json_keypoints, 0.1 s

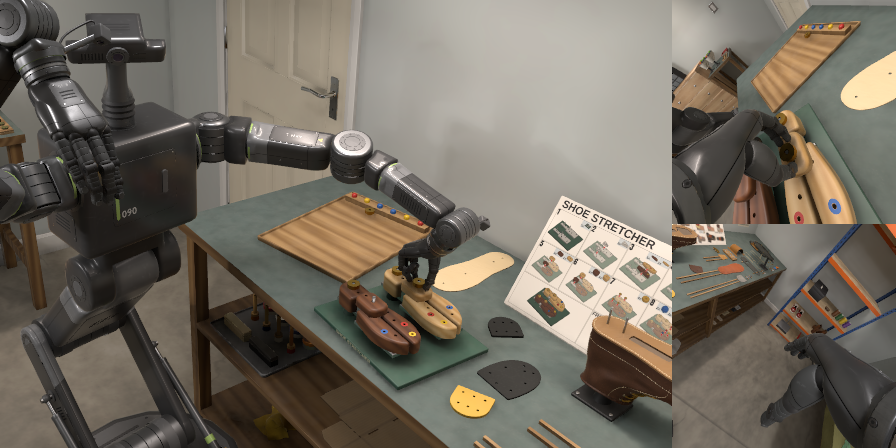R 423 -306 578, 0 0 -100, 100 0 0, 96, tips 15 -12 123, 21 106 124, 4 106 125, -13 107 122, -28 104 102. L 488 451 112, -1 1 -100, 98 -19 -1, 33, tips 15 -23 125, 24 -71 125, 6 -71 125, -10 -40 66, -22 -39 60. Base. Camera 1285 -775 1022, -58 67 -47, 73 68 6
{"right": {"points": [423.4, -305.8, 697.9, 365.1, -306.0, 578.1, 481.1, -305.9, 577.8], "thumb": [15.0, -12.0, 123.1], "index": [21.1, 105.7, 124.2], "middle": [4.0, 106.3, 125.3], "ring": [-12.5, 106.7, 121.6], "little": [-28.1, 104.4, 102.2]}, "left": {"points": [489.2, 450.6, 231.9, 514.2, 446.5, 111.7, 462.5, 456.5, 112.1], "thumb": [14.8, -22.9, 124.7], "index": [24.1, -70.6, 125.2], "middle": [5.9, -70.5, 125.2], "ring": [-9.9, -40.0, 65.8], "little": [-21.5, -38.6, 59.6]}, "base": [0.0, 0.0, 0.000]}

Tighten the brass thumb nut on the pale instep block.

{"right": {"points": [422.6, -305.6, 698.1, 364.4, -305.9, 578.2, 480.4, -305.8, 578.0]}, "left": {"points": [488.9, 451.8, 232.1, 514.3, 447.2, 112.0, 462.5, 457.4, 112.2], "thumb": [14.8, -22.2, 124.7], "index": [24.0, -71.1, 125.2], "middle": [5.9, -70.4, 125.2], "ring": [-9.9, -40.4, 65.8], "little": [-21.3, -38.6, 59.6]}, "base": [0.0, -0.1, 0.000]}
